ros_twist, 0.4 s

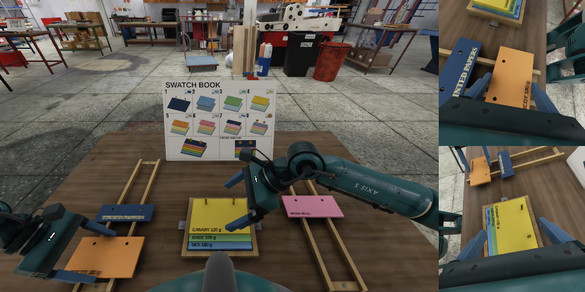R 358 -28 86, 0 67 -75, 100 0 0, 110. L 261 278 30, 0 -66 -75, -100 0 0, 83. Base. Head 0 39. Camera 115 0 477, 77 0 -64, 0 -100 0

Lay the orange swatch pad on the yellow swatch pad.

right_twist: {linear: {x: 0.005, y: -0.049, z: 0.021}, angular: {x: 0.04, y: 0.00, z: 0.00}}
right_gripper: {position: 0.087}
left_twist: {linear: {x: 0.002, y: -0.006, z: 0.043}, angular: {x: 0.00, y: 0.00, z: -0.01}}
left_gripper: {position: 0.072}
cmd_vel: {linear: {x: 0.000, y: 0.000}, angular: {z: 0.000}}
head: {pan: 0.00, tilt: 0.00}
